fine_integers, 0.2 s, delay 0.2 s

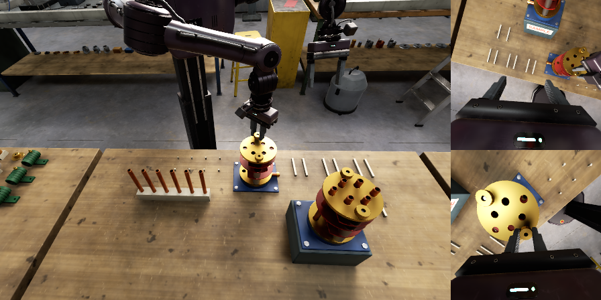R 447 47 194, 0 0 -100, -94 -33 0, 25. L 478 270 348, 37 -13 -92, -34 -94 0, 82. Base. Camera 898 -288 736, -61 28 -75, 46 89 -4
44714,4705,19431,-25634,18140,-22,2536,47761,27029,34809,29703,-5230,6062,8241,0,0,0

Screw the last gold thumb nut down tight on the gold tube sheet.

44702,4898,19356,-21022,23361,-38,35,47784,27050,34845,29707,-5237,6076,8242,0,8,3
